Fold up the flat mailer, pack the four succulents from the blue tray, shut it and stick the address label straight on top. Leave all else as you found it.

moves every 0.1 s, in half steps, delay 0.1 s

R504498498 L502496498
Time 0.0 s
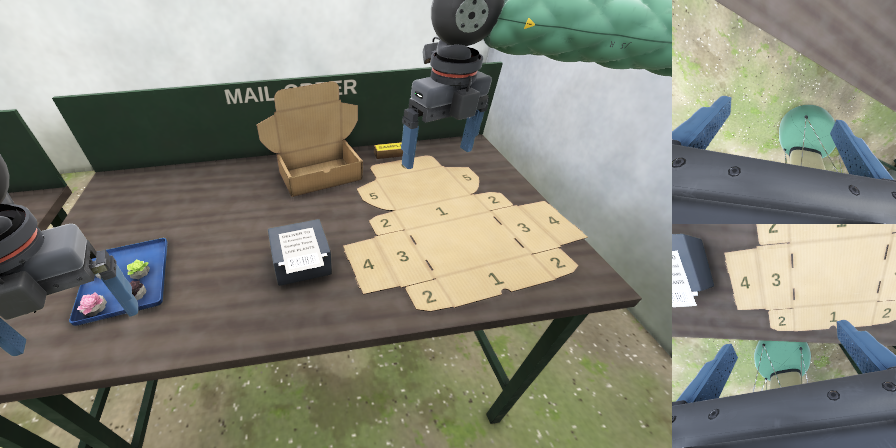C542 R544581376500600500591500541110e667544351 L423593304500600500591500541110e386559185

B498495495
B492484481
L510494500 B484471464
R518496501 B478461452
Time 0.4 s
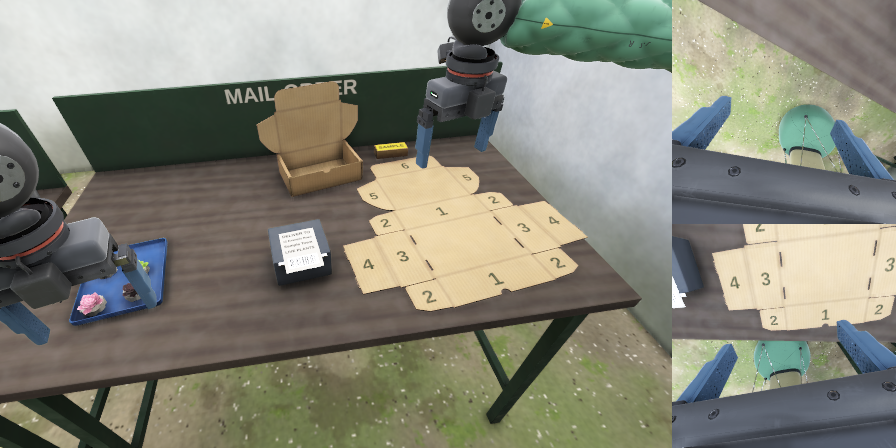C542 R554581377501600500593499538110e675545348 L431594309501600500593499538110e389559190

B476456448
B478459452
B482467461
B490482477
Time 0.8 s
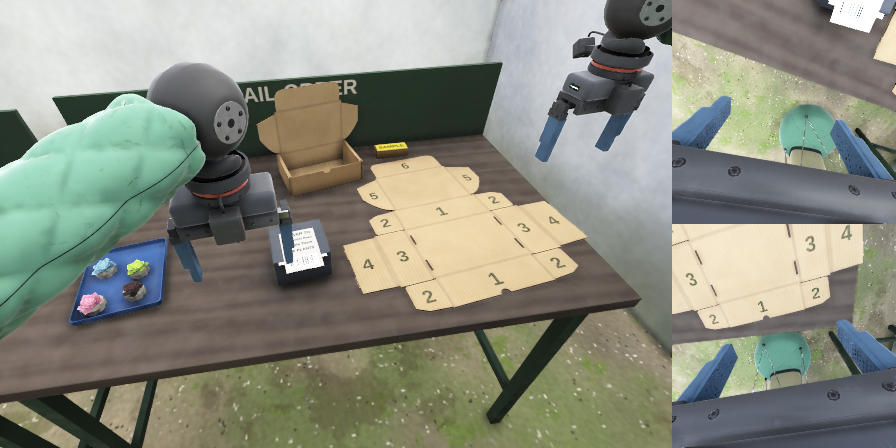C542 R609581375499600500597501523110e722544327 L476591328499600500597501523110e414559218

hold
hold
hold
hold
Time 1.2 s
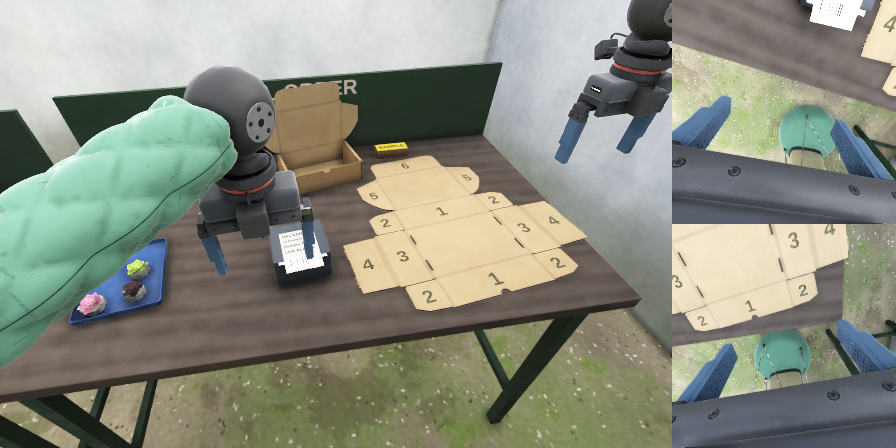C542 R609581375501600500598499521110e725544325 L476594330501600500598499521110e416559221

hold
hold
hold
hold
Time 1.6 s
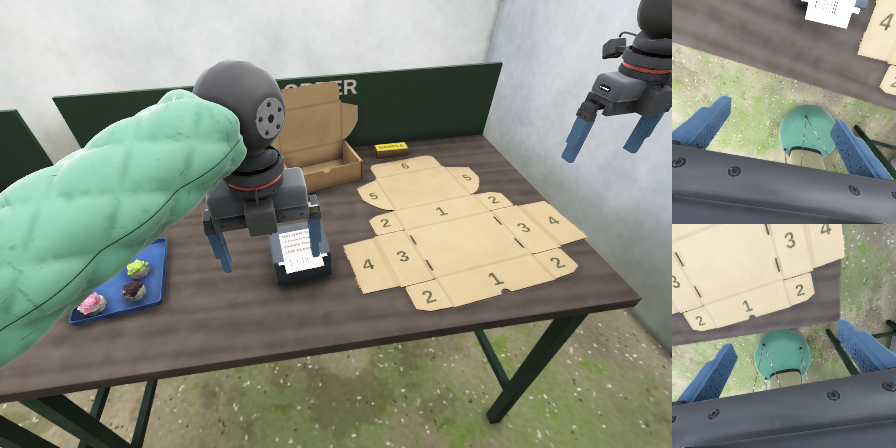C542 R611581375500600500598500521110e725544325 L478592329500600500598500521110e416559221

hold
R496496492498502504460 L508498500500500500480
R465492465489508522460 L531504517498500500500
R429488437478516541460e501530514 L556512540496500500500
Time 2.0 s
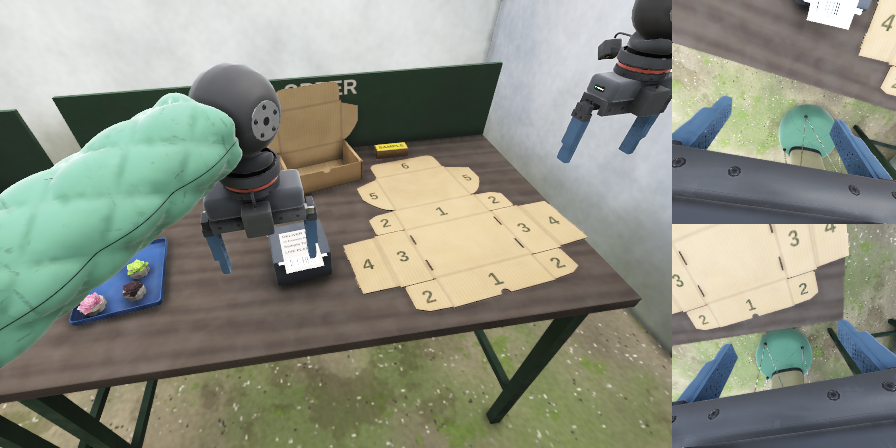C542 R607580372494600497598507519102e726546325 L479593331501600499598500522090e417558223

R403482430470520553460e497536520 L583522564492498500500
R393472431462522556475e493544526 L601530576490498498500
R393460435456522556500e489550530 L607532581490498498500
R399446436454522554500e489550528 L607532579492498498500
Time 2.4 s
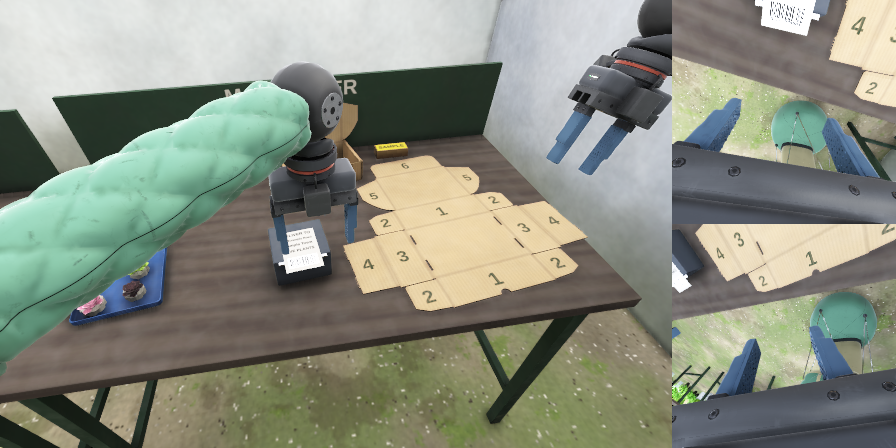C542 R588576360460589479591541501055e726551328 L496599344501600493597500522090e424552240

R405430438448524552500e489552528 L609530579492498498500
R414418446444526550500e487552527 L609530579492498496500
R428412459440526545500e489552526 L609532581492498496500
R437410469438526541500 L607532581492498498500
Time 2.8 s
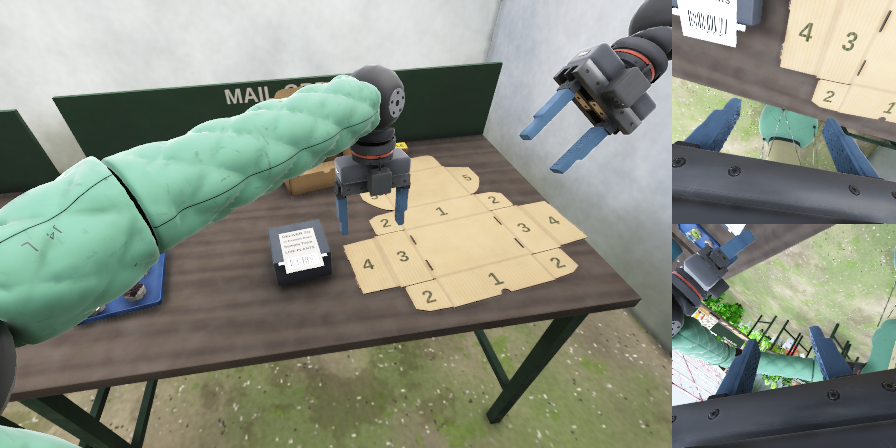C542 R566559347425552459566564460055e725561333 L522607364504599485597500524090e443548271

R447410482434526537500 L605530579492498498500e597514616
R454410494433526533500 L605532579492498498500e603520612
R464416506429524529500 L605532579492498498500e609526609
R471426517427522527500 L605530579492498498500e614536605
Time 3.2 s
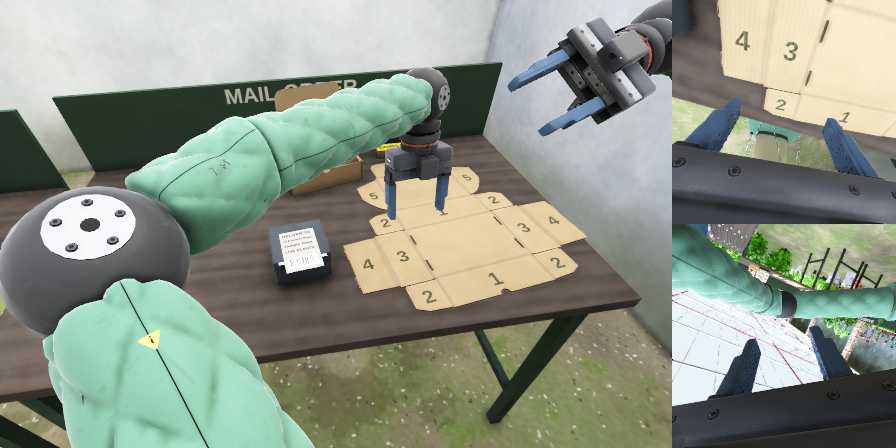C542 R557543346410516459543551425055e723568336 L542614379505598479597500525090e459549288

R477438527425522523500 L603530578492498498500e618542599
R480446537423522519500 L601534578492498496500e624550595
R482458547419520517500 L597544576492498496500e626560587
R486474555417520515500 L585556566492498498500e621570579
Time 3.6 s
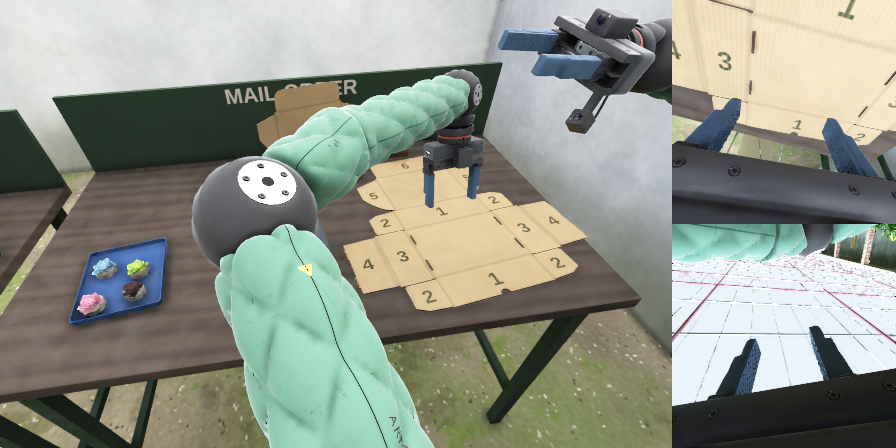C542 R553530354405480477523500403055e721579339 L567623399508595471596500527090e489558311

R487490562419518511500 L552568540492498498500e582570556
R489502562420518507500 L517570515e539562534
R487522562422518501500 L496542500500500498500e513542517
R489538562420518497500 L494514496
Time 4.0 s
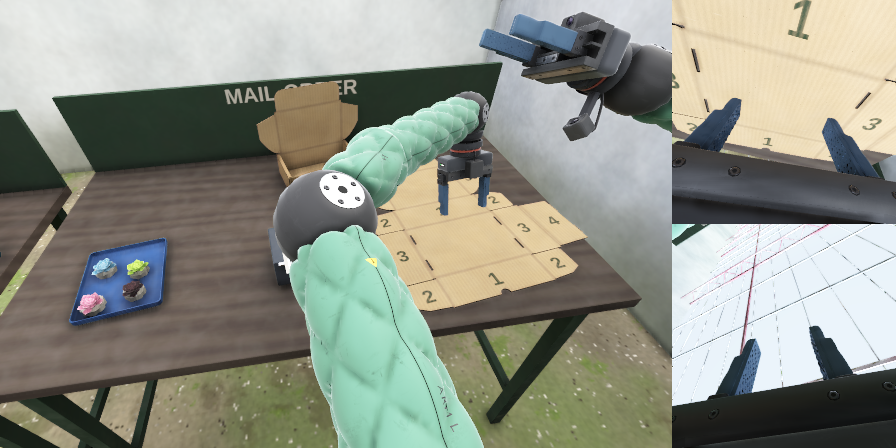C542 R550532369405470506512445418055e720585341 L575637405509594467596500528090e498567318

R493558560422518493500 L498496496500500500500
R496578556424520489500
R498594550429522483500
R499578534449518484500e500460492
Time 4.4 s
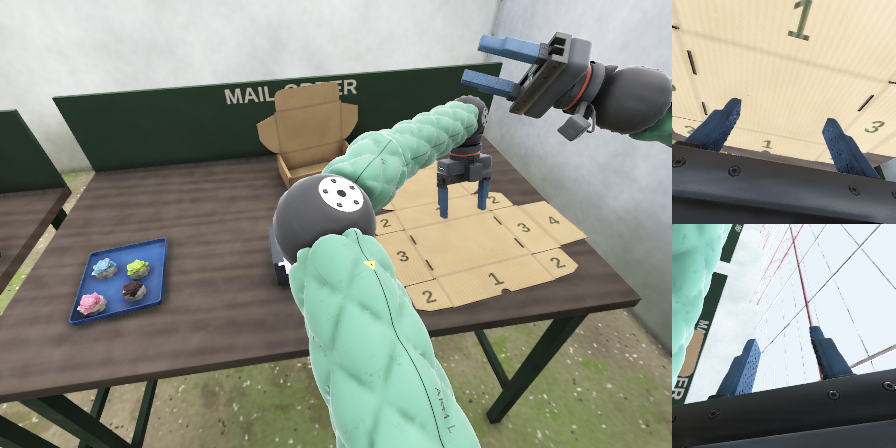C542 R550545380406485530500411454055e721582340 L575637404509594467596500528090e498567318

R499532512478508491500e496482498
R498506500e494496502
Re496498502 L498496498
hold
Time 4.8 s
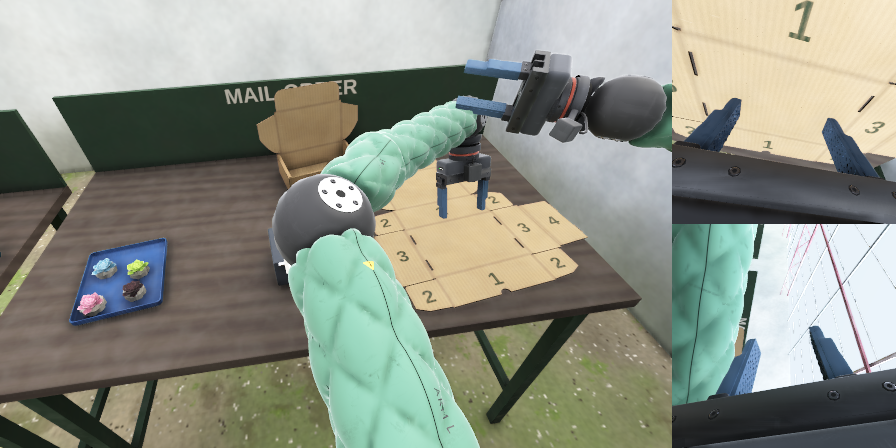C542 R550553383407496536492405470055e722577338 L575637404509594467596500528090e498567318

hold
hold
R496496494 L498496496
R496494494 L498494494
R496494494
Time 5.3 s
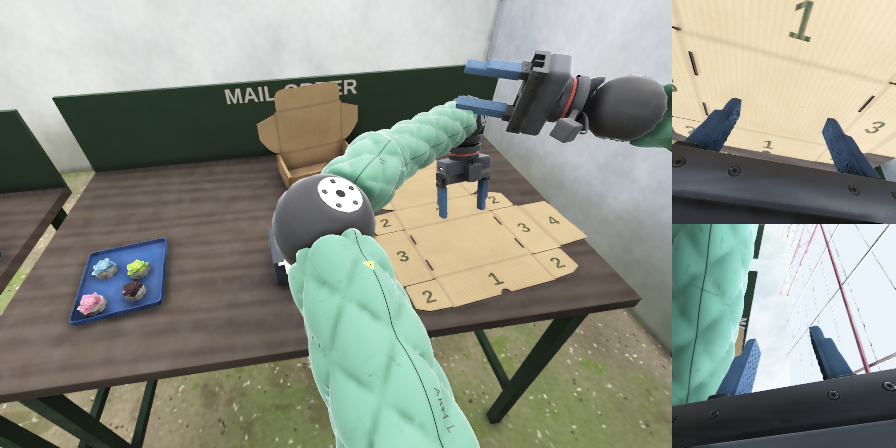C542 R550553383407496536492405469055e722577338 L575637404509594467596500528090e498567318

hold
hold
R506502490496502498500
R554528462480510495500
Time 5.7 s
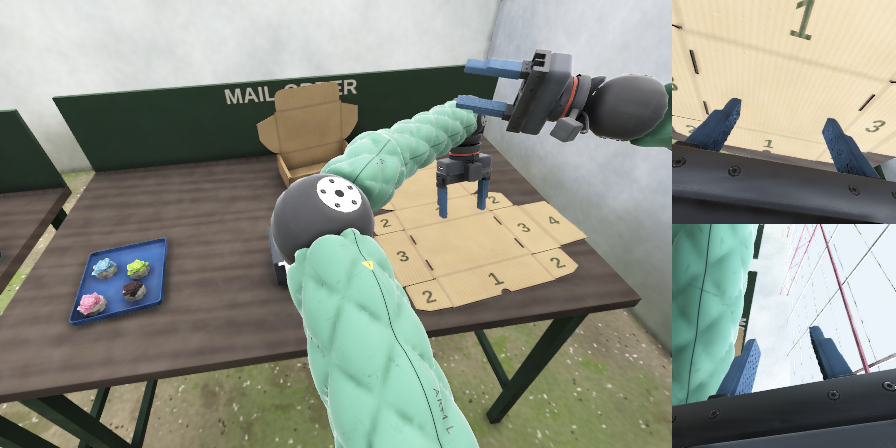C542 R550553382407497537492405471055e723576338 L574637404509594467596500528090e498567318

R603558434464518490500
R613586443455526486500
R587602468451528480500
R563618489449530474500
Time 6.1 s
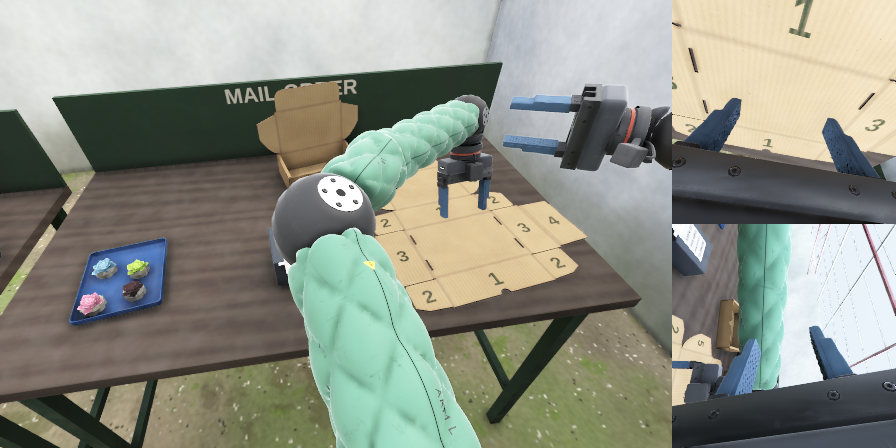C542 R570567372414514549483402498055e738577329 L575636404509594467596500528090e498567318

R556624496447532472500e519486483
R550626496447532470500e504484494
R548622496449532468500
R544618492451532464500
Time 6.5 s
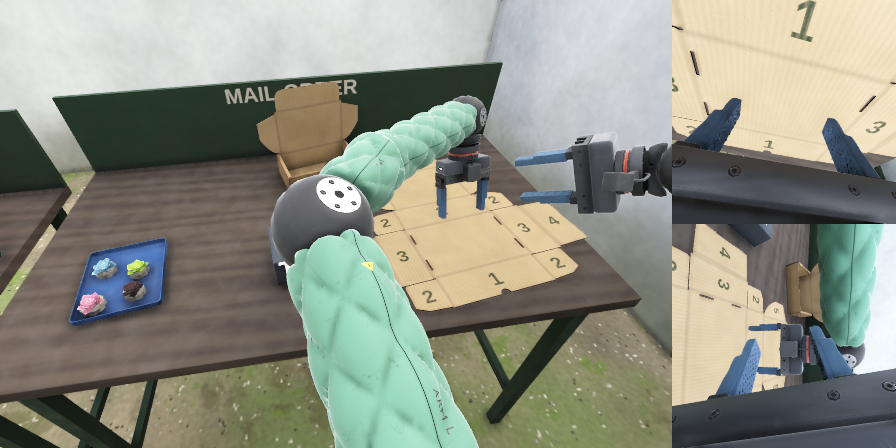C542 R582594372433550554468414540055e743574324 L574637404509594467596500528090e497567318

R540610492454532462500
R536606490452532460500e449484532
R533598487454532460500e440484536
R533586485458532456500e434484539
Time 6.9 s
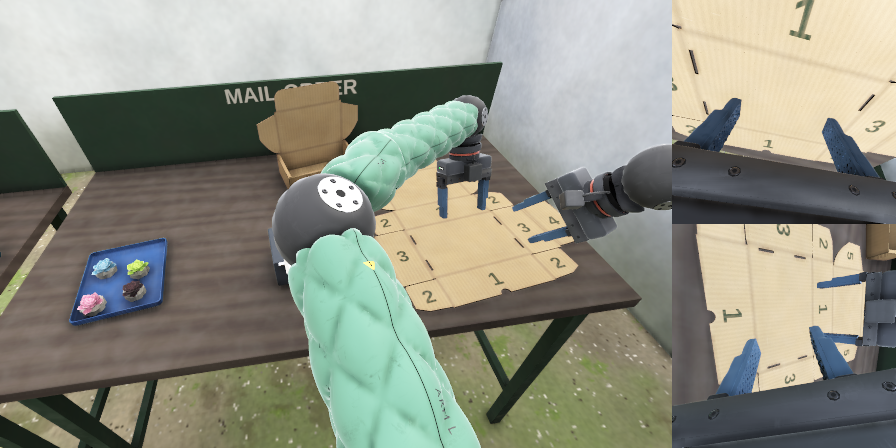C542 R592621370467585540463449577055e734570330 L575637404509594467596500528090e498567318

R529574481458530456500e428488541
R509560468455526466500e428498541
R488550457455522476500e430512541
R485528469471514487500e451514530
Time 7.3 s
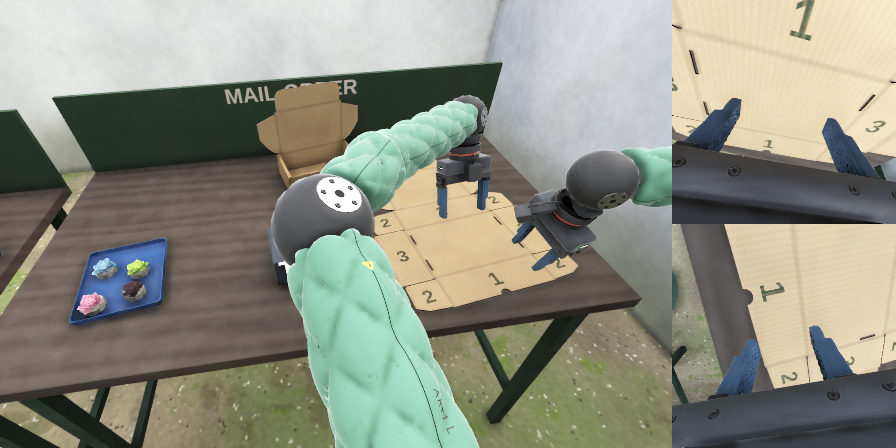C542 R594635364496599513471486595055e720568337 L575636404509594467596500528090e498567318

R492506490490504496500e479510513
R498496496498500500500
hold
R498498498 L498500498
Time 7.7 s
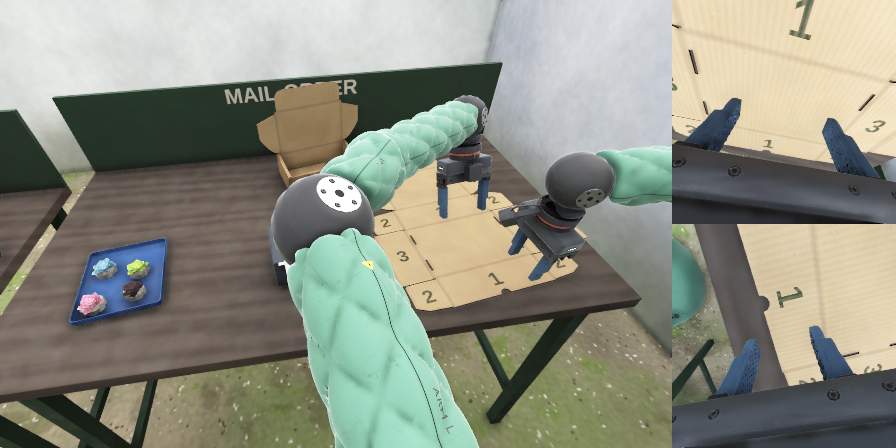C542 R594636363498600508473492596055e718568338 L575636404509594467596500528090e498567318

R496512498 L496520498
R496528498 L494540498
R496536498 L496552498e511538512
R498536498 L498552496
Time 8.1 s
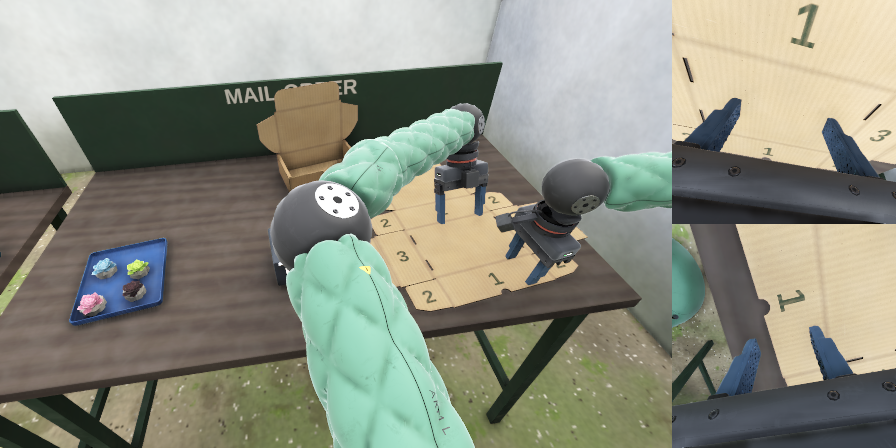C542 R593641363498600508472492596055e718570339 L574642404509594467596500528090e497570318

R498532496 L500540496
R498530496 L498528498
R498518496 L498516498
hold
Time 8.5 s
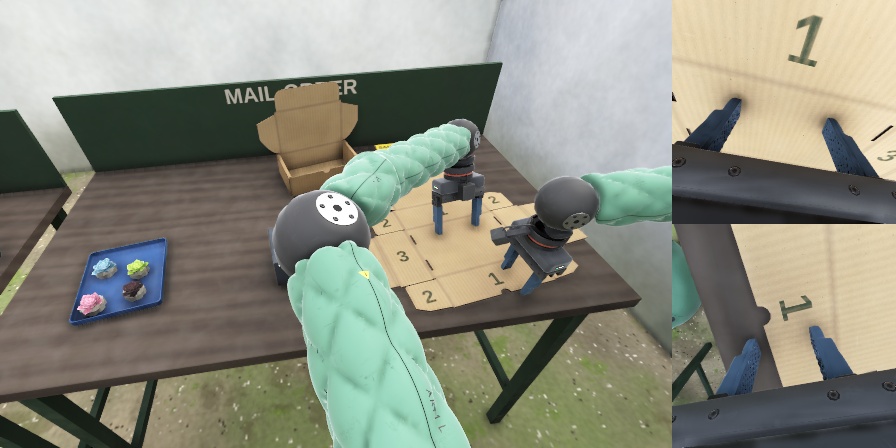C542 R593648362498600508473492596055e717574340 L574650404509594467596500528090e497574319

hold
L498512498500500500500
R498498500
hold
R500498500
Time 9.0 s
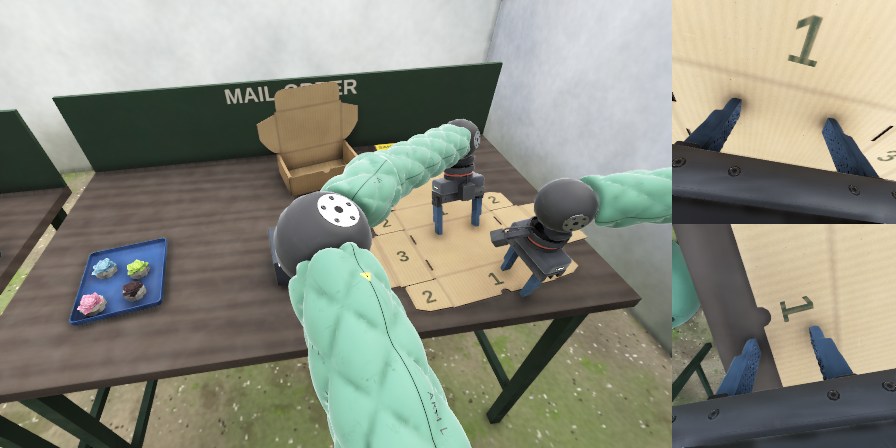C542 R593648362498600508473492596055e717575340 L574650404509594467596500528090e497574319

R500498502
hold
hold
hold
R498506504 L498516498
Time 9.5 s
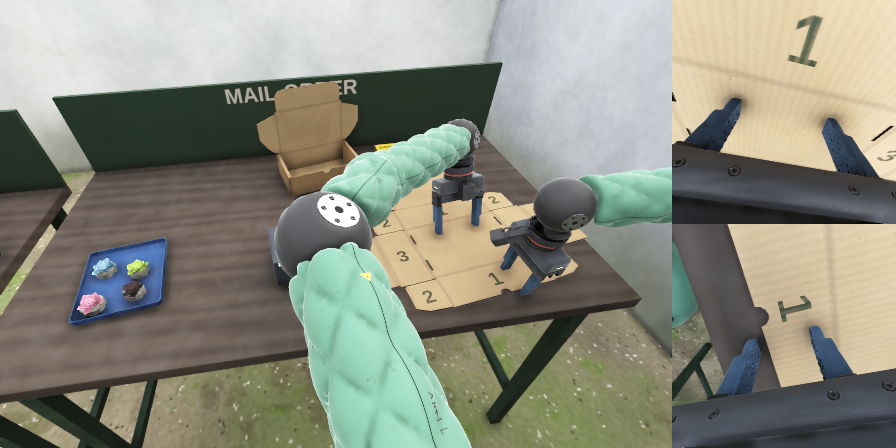C542 R593649363498600508473492596055e717575340 L574650404510594467596500528090e497574320

R496512510e488510507 L498518498
R493510514e488506507
R493500516
R495494512506500502500
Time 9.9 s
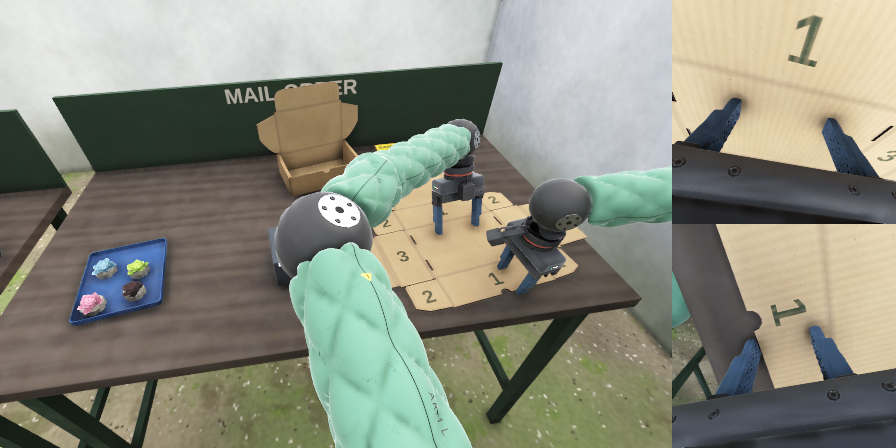C542 R592650365498600508472492596056e716575341 L574649404509594467596500528090e497574320

R496488508514500505500 L498520496
R498478504520502505500
R498470504524502507500
R496462508524500507500
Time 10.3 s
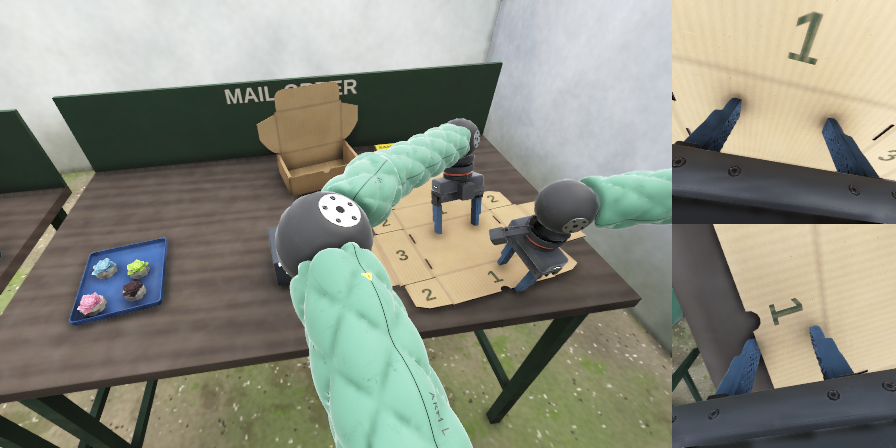C542 R592648366495598517473482595055e717574340 L574650404509594468596500528090e497574320

R496456508524500507500
R493452514520500505500e506478492
R491448522516500505500
R486448537514500503500
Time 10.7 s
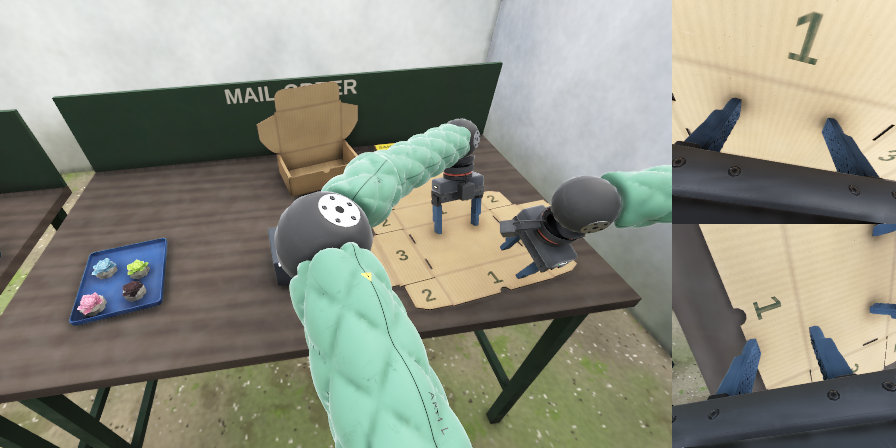C542 R591639369491594532474466591055e720570338 L574650404509594468596500528090e497574320

R484454549514500503500
R481466559518500505500
R479480565522500507500e484506509
R479496567528500507500e484512511
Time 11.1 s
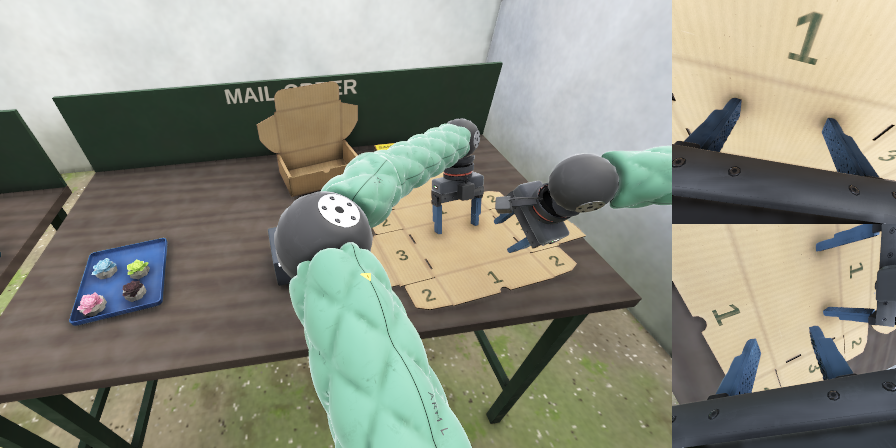C542 R587630383487588545476453585055e718567338 L574650404509594468596500528090e497574320

R481510561530500507500e490520512
R484526551530500509500
R486534541528500509500
R491538526524500507500
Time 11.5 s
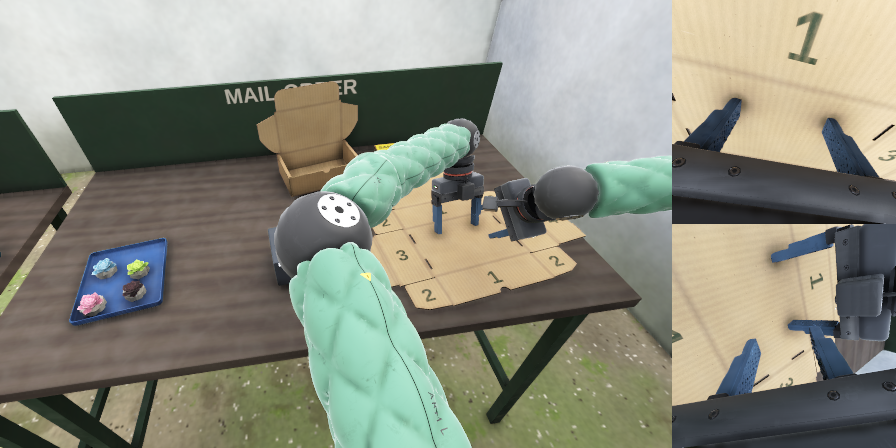C542 R584636395482576562479435573055e716572340 L574650404509594468596500528090e497574320

R493534514516500505500
R496526506508500502500
R498506500502500500500
R503472482490500496500
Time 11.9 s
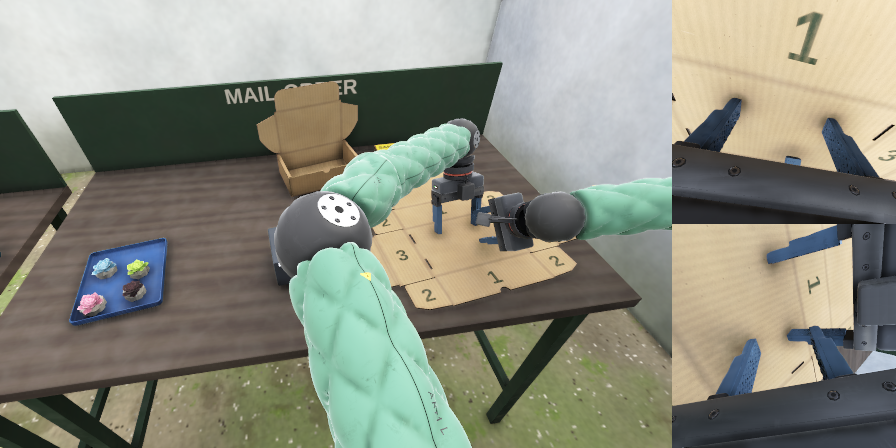C542 R583641397481571568481430569055e716576341 L574650404509594468596500528090e497574320

R510444460478500493500e502460490
R517444439464500490500e505454486
R521460421458500488500e505464488
R524486409470500491500e512488491
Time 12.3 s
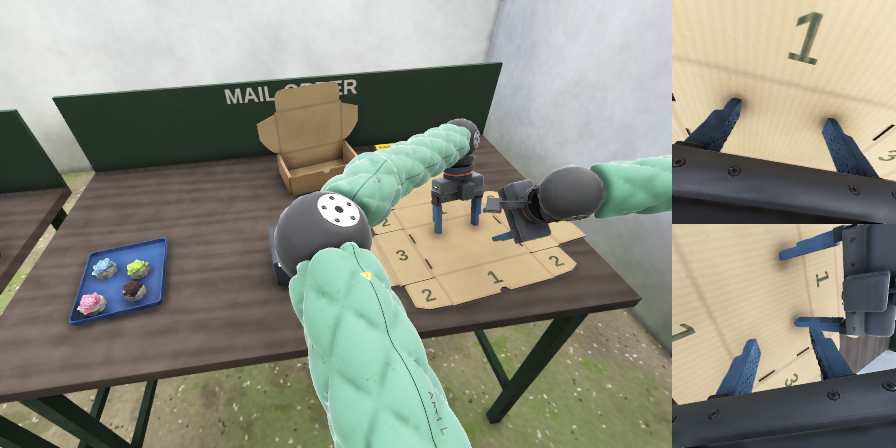C542 R587631385486585550477448582055e718567338 L574650404509594468596500528090e497574320

R530506405486504499500e527504487
R550514416491534516500e549520480
R571510439489566530500e563530473
R583516470484580537500e578544465
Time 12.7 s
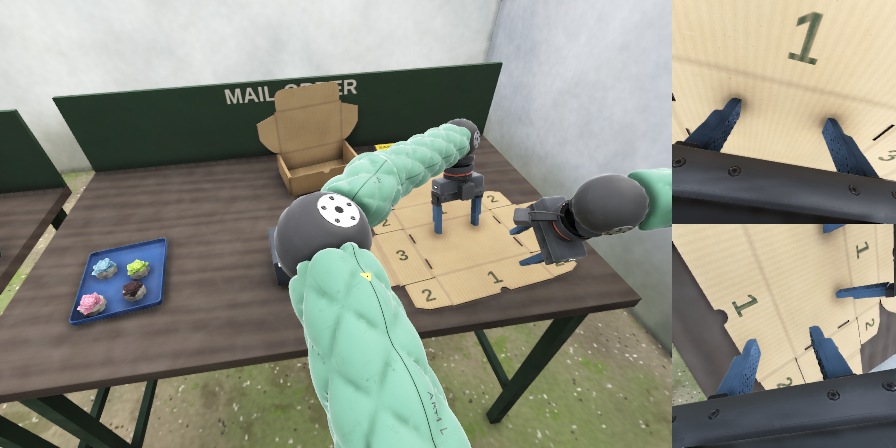C542 R595633369488588545495454589055e724567335 L574650404509594468596500528090e497574320

R586526494484584539500e582550461
R588534510486586539500
R585538520486584539500
R585538528486584539500e568554455
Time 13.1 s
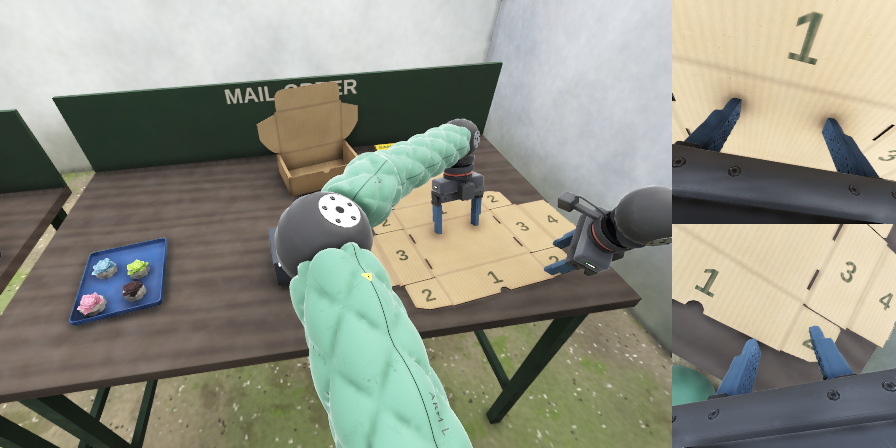C542 R614639369489590543560471575055e741576326 L574650404509594468596500528090e497574320

R581532535486580537500
R572524549489566530500
R561518561491548522500
R537508562495526512500
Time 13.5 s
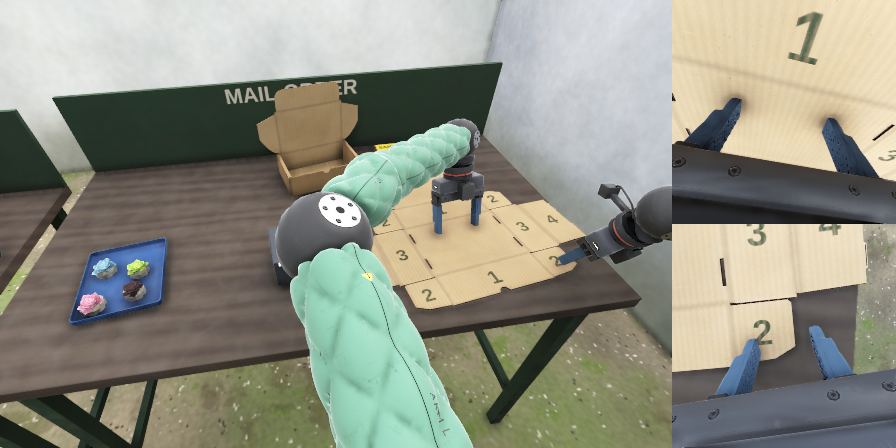C542 R631646378489591541594497534055e755586316 L574650404509594468596500528090e497575319

R512502557e492502510
R490496554494500498500
R476494553486500493500
R458494548480500493500
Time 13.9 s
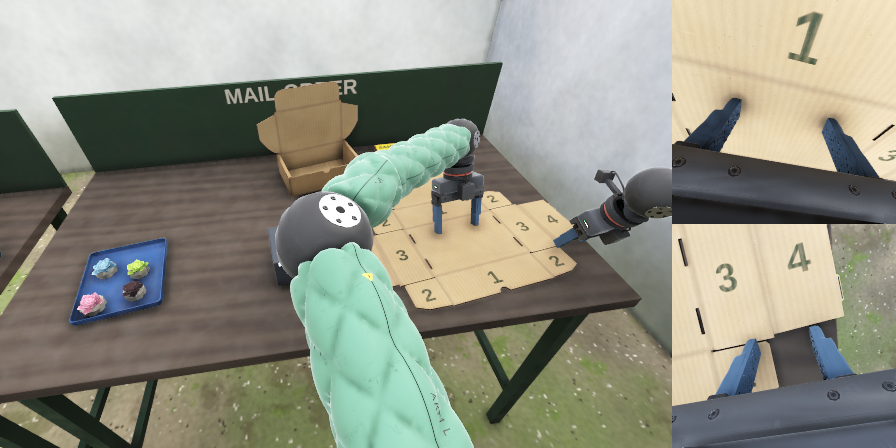C542 R633647391489592537596500527055e754587317 L574650404509594468596500528090e497575319

R442494540480498493500
R433498525484500495500e419490561
R426500509488500495500e422490555
R432504493490500496500e436500543
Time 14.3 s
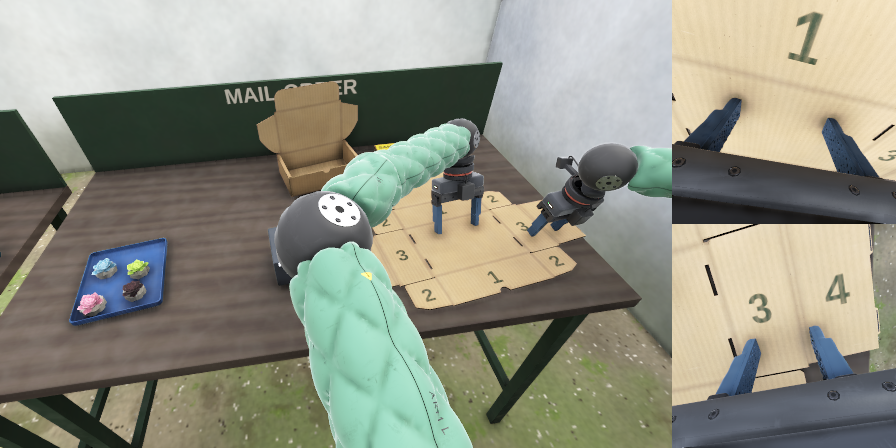C542 R621647398493597524596500527055e739584329 L574650404509594467596500528090e497574319

R441508481488500497500e440504538
R451510470486500495500
R456508458484500495500
R464504450482500495500
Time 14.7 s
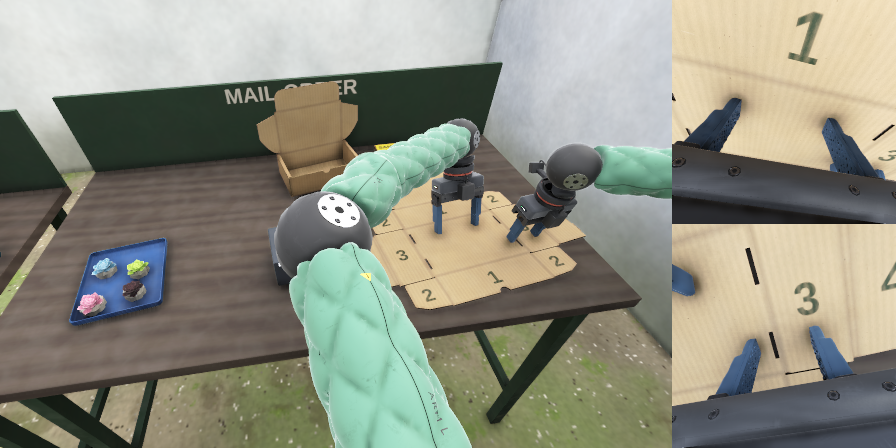C542 R607649393497599513596500527055e726583338 L574650404509594468596500528090e497574319

R480500453484500495500
R491498466488500497500
R501496488
R523488531502500500500e504500498
